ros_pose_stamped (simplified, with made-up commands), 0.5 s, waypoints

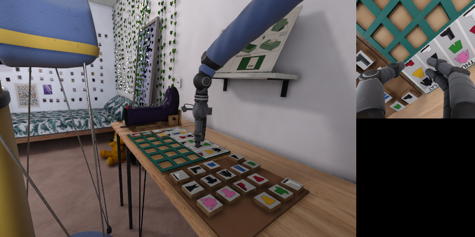R 539 -268 816, 1 0 -100, 82 58 1, 51, tips 0 -37 176, 15 36 178, -15 36 178. Camera -17 -719 1083, 66 71 -23, 74 -68 4
pose: {position: {x: 0.5388, y: -0.2680, z: 0.8165}, orientation: {x: 0.461, y: 0.887, z: 0.002, w: 0.003}}
gripper: {position: 0.0511}
thumb: {thumb_x: 0.0000, thumb_y: -0.0374, thumb_z: 0.1761}
index: {index_x: 0.0152, index_y: 0.0361, index_z: 0.1779}
middle: {middle_x: -0.0152, middle_y: 0.0361, middle_z: 0.1780}

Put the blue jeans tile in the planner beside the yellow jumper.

pose: {position: {x: 0.5391, y: -0.4570, z: 0.8113}, orientation: {x: 0.702, y: 0.712, z: 0.002, w: 0.004}}
gripper: {position: 0.0508}
thumb: {thumb_x: 0.0000, thumb_y: -0.0376, thumb_z: 0.1761}
index: {index_x: 0.0152, index_y: 0.0355, index_z: 0.1779}
middle: {middle_x: -0.0152, middle_y: 0.0355, middle_z: 0.1781}
